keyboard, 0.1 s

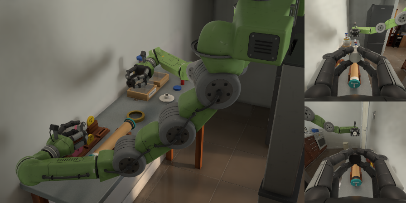R -105 699 1394, -45 10 -89, -89 0 45, 6, tips 18 -11 146, 18 11 146, -18 11 146, -18 -11 146. L -274 709 1053, 45 0 89, 89 0 -45, 6, tips 19 10 146, 18 -11 146, -18 -11 146, -18 11 146. Base. Camera 955, -1 50 87, 100 2 0

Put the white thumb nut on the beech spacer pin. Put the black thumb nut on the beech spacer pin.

R> f12 x6 L> f12 x6
